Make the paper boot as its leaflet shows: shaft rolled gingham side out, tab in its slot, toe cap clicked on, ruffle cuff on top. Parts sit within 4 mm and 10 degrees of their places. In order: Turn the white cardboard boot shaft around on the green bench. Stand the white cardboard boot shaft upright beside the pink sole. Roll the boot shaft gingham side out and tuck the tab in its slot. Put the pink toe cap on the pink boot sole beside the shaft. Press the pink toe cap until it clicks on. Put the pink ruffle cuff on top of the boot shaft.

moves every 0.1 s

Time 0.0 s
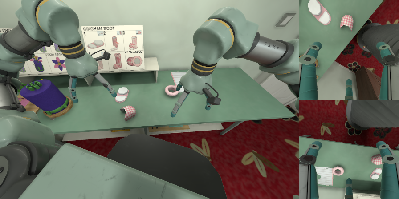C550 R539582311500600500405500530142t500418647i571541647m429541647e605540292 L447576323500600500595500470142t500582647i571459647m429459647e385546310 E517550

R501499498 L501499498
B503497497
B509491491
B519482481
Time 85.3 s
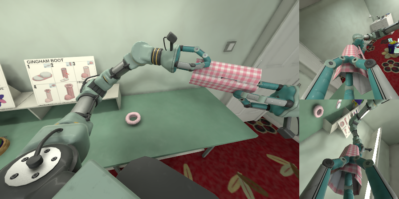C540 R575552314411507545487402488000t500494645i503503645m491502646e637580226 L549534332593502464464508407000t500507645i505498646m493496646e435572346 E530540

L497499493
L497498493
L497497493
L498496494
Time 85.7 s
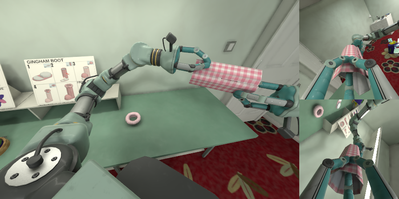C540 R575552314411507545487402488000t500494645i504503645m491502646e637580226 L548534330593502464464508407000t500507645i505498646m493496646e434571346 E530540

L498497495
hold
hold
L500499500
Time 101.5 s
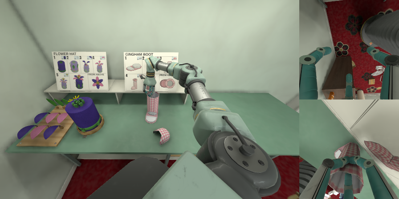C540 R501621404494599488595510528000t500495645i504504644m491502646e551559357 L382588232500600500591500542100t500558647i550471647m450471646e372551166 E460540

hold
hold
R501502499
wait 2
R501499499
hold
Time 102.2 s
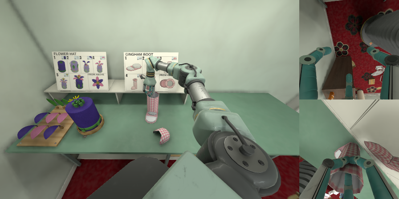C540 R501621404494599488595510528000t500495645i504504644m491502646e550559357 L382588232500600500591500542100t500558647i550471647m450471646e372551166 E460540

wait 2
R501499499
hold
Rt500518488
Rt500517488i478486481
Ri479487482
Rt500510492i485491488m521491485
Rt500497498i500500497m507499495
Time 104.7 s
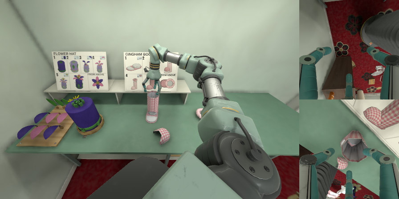C540 R509602390494599490599508513089t500446647i545526647m455526647e568550352 L382588232500600500591500542100t500558647i550471647m450471646e372551166 E460540

R537491430500522498500
R537497430500522498500
R534508434500522498500t500498500m498501500
R531521440500522498500
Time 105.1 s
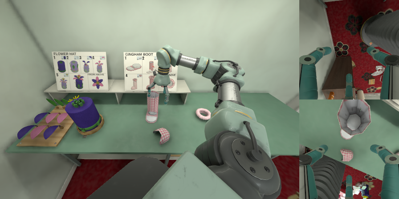C540 R518600372494599492600506493117t500434646i558533646m442533646e587552345 L382588232500600500591500542100t500558647i550471647m450471646e372551166 E460540

R527537449500522499500
R523551456500522499500
R520561462500522499500
R518565465500522499500
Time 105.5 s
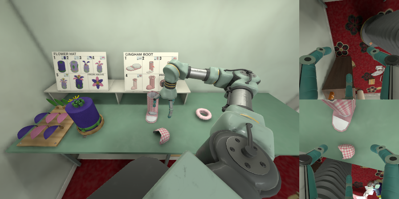C540 R527613356494600495595504468118t500433646i558534646m442533647e598558338 L382588232500600500591500542100t500558647i550471647m450471646e372551166 E460540

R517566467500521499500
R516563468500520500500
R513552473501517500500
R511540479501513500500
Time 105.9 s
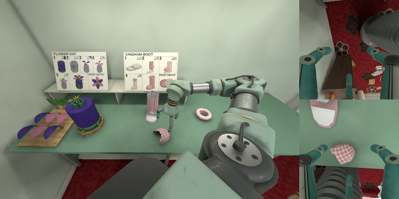C540 R532633346494600496586503449118t500433646i558534646m442533647e603561333 L382588232500600500591500542100t500558647i550471647m450471646e372551166 E460540

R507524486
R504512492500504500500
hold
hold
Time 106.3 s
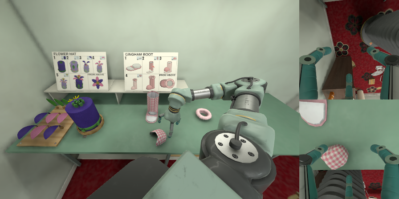C540 R533639343494600497582504443118t500433646i558534646m442533647e604562332 L382588232500600500591500542100t500558647i550471647m450471646e372551166 E460540

hold
hold
R496499498
R491499496
R483499492
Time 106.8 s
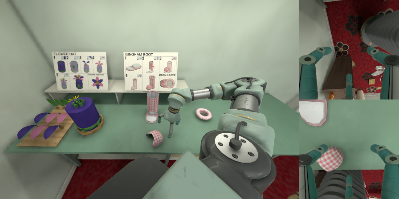C540 R532639343494600497582503443118t500433646i558534646m442533647e603562333 L382588232500600500591500542100t500558647i550471647m450471646e372551166 E460540

R477498489
R477498488
R480498490
R488499493
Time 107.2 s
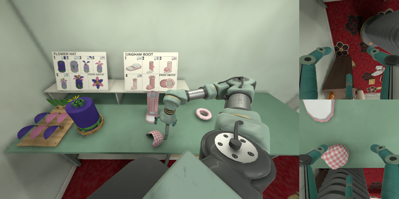C540 R527639340494600497582503443118t500433646i558534646m442533647e598564337 L382588232500600500591500542100t500558647i550471647m450471646e372551166 E460540

hold
R498499498
hold
hold
R498501499
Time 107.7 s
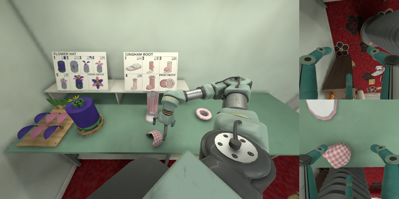C540 R524639339494600497582503443118t500433646i558534646m442533647e596564338 L382588232500600500591500542100t500558647i550471647m450471646e372551166 E460540

R496504498
R494510497
R493516497e489505508
R494522497e489506508
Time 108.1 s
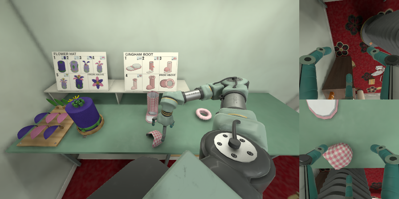C540 R522642339494600497582503443118t500433646i558534646m442533647e594565340 L382588232500600500591500542100t500558647i550471647m450471646e372551166 E460540

R495525498
R497526498
R499526499
R500522499
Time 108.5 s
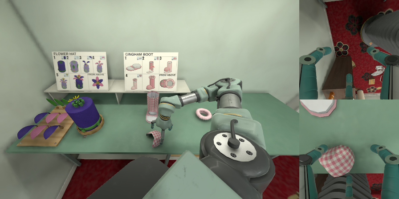C540 R521650338494600497582503443118t500433646i558534646m442533647e591568342 L382588232500600500591500542100t500558647i550471647m450471646e372551166 E460540

R501516499
R501509499
hold
hold
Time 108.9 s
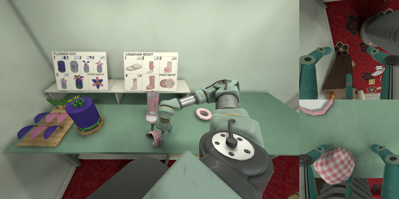C540 R521654338494600497582503443118t500433646i558534646m442533647e590569342 L382588232500600500591500542100t500558647i550471647m450471646e372551166 E460540

R500500499t500506500i496497500m503498500
Rt500514500i489493500m510494500
Ri489493500m510494500
Rt500508500i489494500m510494500
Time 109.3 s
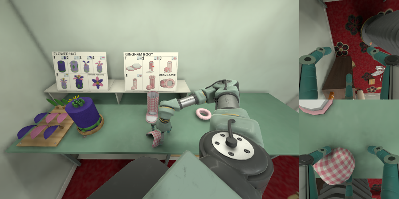C540 R521654338494600497582503443099t500444647i550528646m449529647e590570342 L382588232500600500591500542100t500558647i550471647m450471646e372551166 E460540

Rt500498500i489494500m499500500
Rt500495500i497499500m503497500
Rt500499500i495497500m507495500
Rt500506500i493496499m513492499
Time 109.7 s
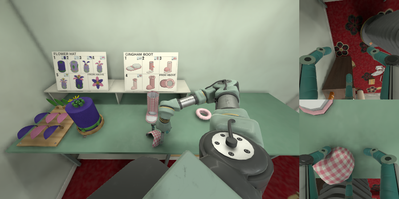C540 R521654338494600497582503443094t500441647i542524646m451528647e590570342 L382588232500600500591500542100t500558647i550471647m450471646e372551166 E460540

Rt500509500i491495499m512493499
Rt500511500i492495499m510493499
Rt500511500i495497500m508491500
Rm507490499
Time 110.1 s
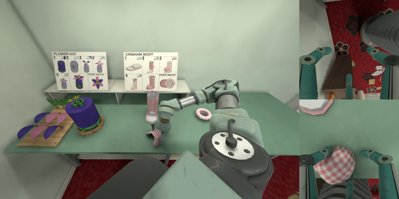C540 R521654338494600497582503443082t500443647i533519645m457528646e590570342 L382588232500600500591500542100t500558647i550471647m450471646e372551166 E460540

Rt500509500m507489499
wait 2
R501494499m507488499
R500488500
R499481501500505500500
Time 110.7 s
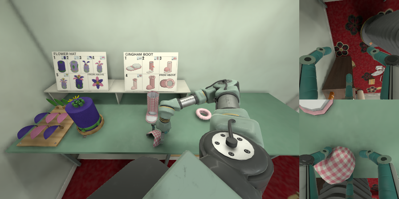C540 R521653338494600497582503443081t500444647i532518646m457528646e591569342 L382588232500600500591500542100t500558647i550471647m450471646e372551166 E460540

R497477503500512500500
R494478508500524499500
R490482513500536498500
R487488517499546498500m506488499
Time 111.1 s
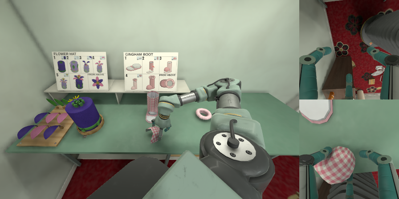C540 R520647340494600498570503429081t500444647i532518646m456528646e590568342 L382588232500600500591500542100t500558647i550471647m450471646e372551166 E460540

R485492520499552498500
R485495521499555498500e482505510
R485495522500557498500e482505510
R487495521501558498500e483505509
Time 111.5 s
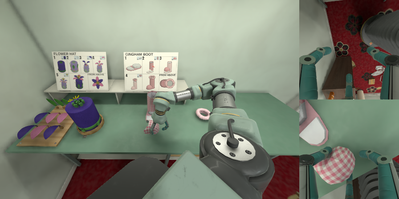C540 R516646346496600500529501404081t500444647i532518646m455527646e586569345 L382588232500600500591500542100t500558647i550471647m450471646e372551166 E460540

R488496520501558499500e483505508
R489496519501558499500
R490496519501557500500
R489495521502557500500
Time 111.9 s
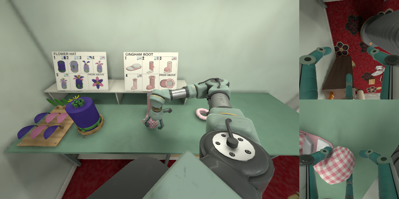C540 R512645353498600503463502407081t500444647i532518646m455527646e582571347 L382588232500600500591500542100t500558647i550471647m450471646e372551166 E460540

R487494523502557500500
R484494527502556501500
R482493528502553501500
R483494526503544501500
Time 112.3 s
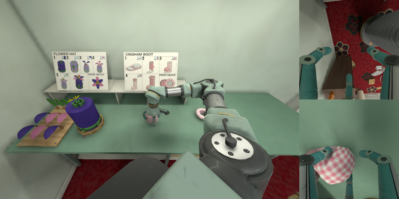C540 R507643361500600505418503443081t500444647i532518646m455527646e576573349 L382588232500600500591500542100t500558647i550471647m450471646e372551166 E460540

R486494521502533501500
R491496513502520501500
hold
hold
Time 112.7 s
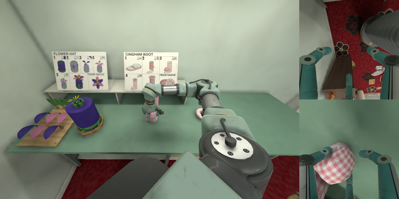C540 R504642366501600507405503469081t500444647i532518646m455527646e572574350 L382588232500600500591500542100t500558647i550471647m450471646e372551166 E460540

R500498500500501500500
hold
hold
R501501500
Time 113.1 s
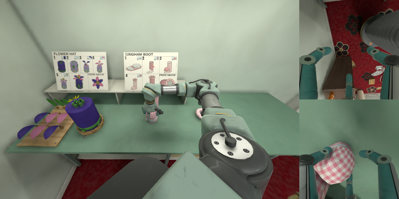C540 R503642366501600507405503470081t500444647i532518646m455527646e572574350 L382588232500600500591500542100t500558647i550471647m450471646e372551166 E460540

R501504501
R502509503
R503513504499499500500
R504516505
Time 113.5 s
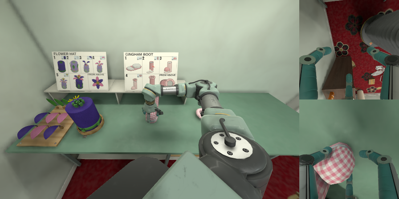C540 R504644367501600506405503470082t500444647i532518646m455527646e572575350 L382588232500600500591500542100t500558647i550471647m450471646e372551166 E460540

R504516505499498500500
R503515505
R502513503
R501511502
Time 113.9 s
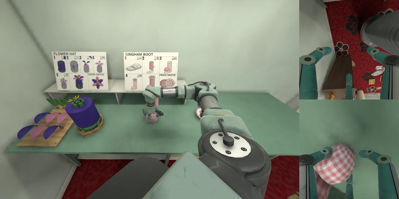C540 R504649369501600505405503468082t500444647i532518646m454528646e572578350 L382588232500600500591500542100t500558647i550471647m450471646e372551166 E460540

R501509501e495503501
R501508500e496502501
R501507499
R501505499
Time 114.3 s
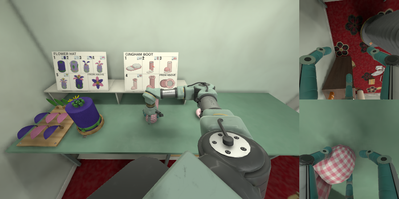C540 R505652369501600506405503468082t500444647i532518646m454528646e571578350 L382588232500600500591500542100t500558647i550471647m450471646e372551166 E460540

R501504499
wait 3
Rt500504500m504494500
Rt500501500m500500501
Rt500499500i501501500m499501500
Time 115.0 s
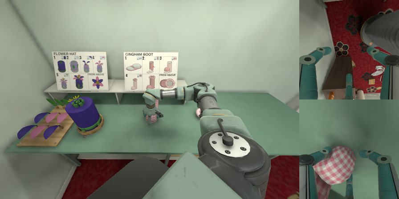C540 R505653369501600506405503468083t500443647i532518646m454528646e571579350 L382588232500600500591500542100t500558647i550471647m450471646e372551166 E460540

Rt500497500i503502500m498501500
Rt500496500i504502500m497501500
Rt500492500i511506501m493503500
Rt500490500i521512501m490505500
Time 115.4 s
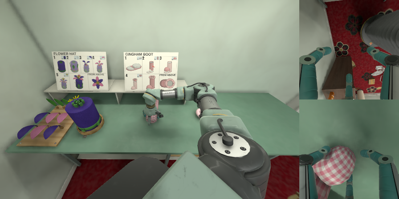C540 R505654369501600506405503468092t500438647i536521646m450530647e571579350 L382588232500600500591500542100t500558647i550471647m450471646e372551166 E460540

Rt500495500m493503500
Rt500501500m497501500
Rt500503500m500499500
Ri502502500
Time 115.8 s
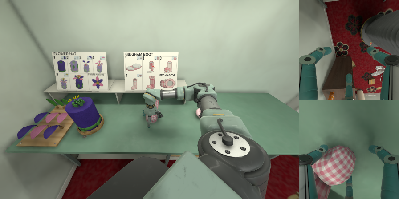C540 R505653369501600506405503468113t500435647i555532647m444533647e571579350 L382588232500600500591500542100t500558647i550471647m450471646e372551166 E460540

hold
Ri501501500
hold
R500497499
R500494499
R500488499
R501482499
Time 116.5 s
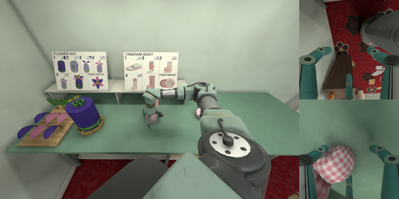C540 R505652369501600506405503468113t500435647i556532647m444533647e571578350 L382588232500600500591500542100t500558647i550471647m450471646e372551166 E460540

R501477500
R501474502501499499500
R502475504502498499500t500509500i493496500m507496500
R503478506504496499500t500512500i490494500m510494500
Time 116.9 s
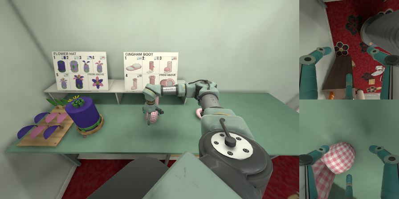C540 R505646370502600506405504468111t500437647i555532647m445532647e572575350 L382588232500600500591500542100t500558647i550471647m450471646e372551166 E460540

R504483507505496499500t500511500i490494500m510494500
R504488507505496500500t500506500i490494500m510494500
R503492505t500504500i490494500m510494500
R502495503502498500500t500503500i490494500m510494500
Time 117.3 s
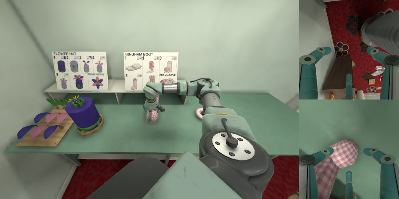C540 R506641372502599511407506464081t500449647i541524647m459524647e573573350 L382588232500600500591500542100t500558647i550471647m450471646e372551166 E460540

Rt500506500i490494500m510494500
Rt500509500i491495500m509495500
Rt500512500i496497500m504497500
Rt500512500i496498500m504498500
